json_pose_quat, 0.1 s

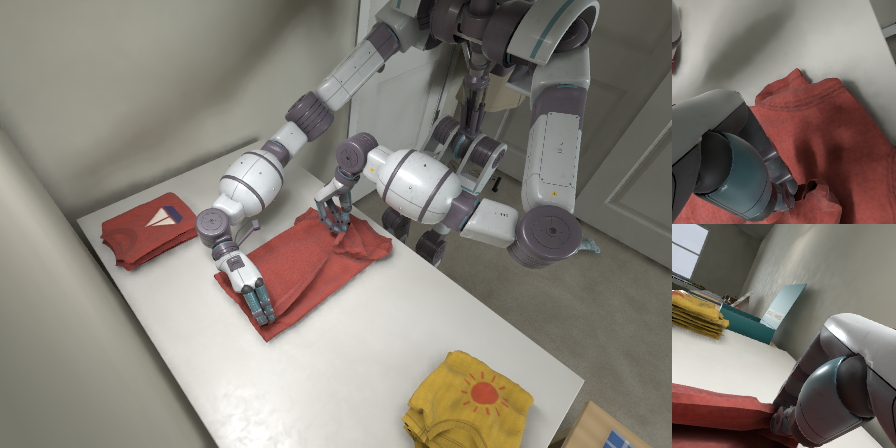R 865 116 49, -2 61 -79, 25 77 59, 0, tips 20 48 154, 25 66 155, 6 62 155. L 549 27 75, -1 43 -90, -39 83 40, 0, tips 16 -49 154, 26 -58 153, 6 -63 156. Base. Camera 1062 527 841, -48 -49 -73, -75 66 5
{"right": {"position": [0.865, 0.116, 0.049], "rotation": [0.048, -0.117, -0.939, -0.319], "gripper": 0.000, "thumb": [0.020, 0.048, 0.154], "index": [0.025, 0.066, 0.155], "middle": [0.006, 0.062, 0.155]}, "left": {"position": [0.549, 0.027, 0.075], "rotation": [0.041, -0.194, 0.956, 0.215], "gripper": 0.000, "thumb": [0.016, -0.049, 0.154], "index": [0.026, -0.058, 0.153], "middle": [0.006, -0.063, 0.156]}, "base": [0.000, 0.000, 0.000]}

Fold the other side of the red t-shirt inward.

{"right": {"position": [0.865, 0.116, 0.048], "rotation": [0.047, -0.116, -0.938, -0.324], "thumb": [0.024, 0.078, 0.142], "index": [0.029, 0.045, 0.146], "middle": [0.007, 0.054, 0.150]}, "left": {"position": [0.550, 0.026, 0.071], "rotation": [0.043, -0.195, 0.955, 0.219], "thumb": [0.025, -0.079, 0.142], "index": [0.029, -0.043, 0.147], "middle": [0.007, -0.053, 0.150]}}
